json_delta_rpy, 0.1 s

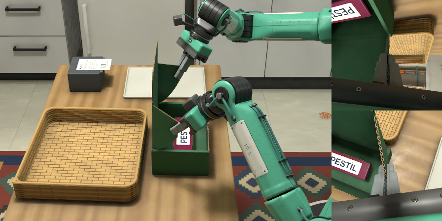R 644 -84 174, 51 24 -83, 45 -89 2, 2. L 653 195 177, 61 -33 -73, 48 87 1, 3. Base. Camera 674 1293 999, 0 -82 -57, -100 0 -1

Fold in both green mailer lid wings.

{"right": {"position": {"x": -2.1, "y": 4.8, "z": 0.0}, "rotation": {"roll": 0.4, "pitch": -0.1, "yaw": -3.7}, "grip": 0.04}, "left": {"position": {"x": -2.3, "y": -4.8, "z": -0.1}, "rotation": {"roll": -0.5, "pitch": -0.4, "yaw": 3.7}, "grip": 0.04}}
